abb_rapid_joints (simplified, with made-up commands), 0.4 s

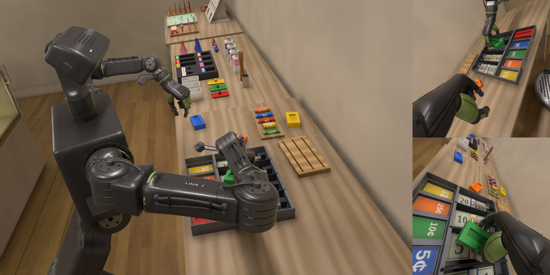R joints 82 38 -96 118 56 -53 40, 427 -26 90, 1 -1 -100, 65 76 0, 47, tips 14 16 124, 24 78 125, 6 78 125, -10 42 56, -22 41 51. L joints 65 97 -64 121 112 -57 -31, 354 339 182, 0 -1 -100, -63 78 0, 14, tips 15 -26 124, 16 -68 125, 6 -43 74, -10 -41 66, -21 -39 60. Torso joints 452. Base. Camera 65 -896 847, 25 81 -53, 92 -37 -12
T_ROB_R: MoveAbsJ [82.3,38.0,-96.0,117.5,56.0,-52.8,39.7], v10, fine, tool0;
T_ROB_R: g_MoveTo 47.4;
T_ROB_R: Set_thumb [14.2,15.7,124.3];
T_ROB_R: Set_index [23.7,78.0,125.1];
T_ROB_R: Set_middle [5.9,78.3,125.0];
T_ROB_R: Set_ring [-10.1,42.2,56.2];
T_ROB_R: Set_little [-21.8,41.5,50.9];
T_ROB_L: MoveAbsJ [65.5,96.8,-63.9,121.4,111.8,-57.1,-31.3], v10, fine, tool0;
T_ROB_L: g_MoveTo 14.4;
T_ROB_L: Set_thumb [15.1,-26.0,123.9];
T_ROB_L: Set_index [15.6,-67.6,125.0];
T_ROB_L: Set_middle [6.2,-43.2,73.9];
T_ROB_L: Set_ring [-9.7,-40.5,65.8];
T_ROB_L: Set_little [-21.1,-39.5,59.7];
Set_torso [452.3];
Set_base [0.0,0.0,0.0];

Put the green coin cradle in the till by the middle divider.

T_ROB_R: MoveAbsJ [81.7,33.0,-98.3,124.2,56.6,-51.2,34.2], v300, fine, tool0;
T_ROB_R: g_MoveTo 32.4;
T_ROB_R: Set_thumb [18.1,58.5,109.4];
T_ROB_R: Set_index [21.8,55.5,120.1];
T_ROB_R: Set_middle [5.4,56.6,118.0];
T_ROB_R: Set_ring [-10.6,41.7,56.8];
T_ROB_R: Set_little [-21.4,41.5,50.9];
T_ROB_L: MoveAbsJ [65.3,96.8,-64.0,121.4,111.7,-56.9,-31.3], v10, fine, tool0;
T_ROB_L: g_MoveTo 14.6;
T_ROB_L: Set_thumb [15.1,-25.9,123.9];
T_ROB_L: Set_index [15.5,-67.4,125.0];
T_ROB_L: Set_middle [5.8,-43.9,74.0];
T_ROB_L: Set_little [-20.9,-39.5,59.8];
Set_torso [453.7];
Set_base [0.1,0.1,0.0];
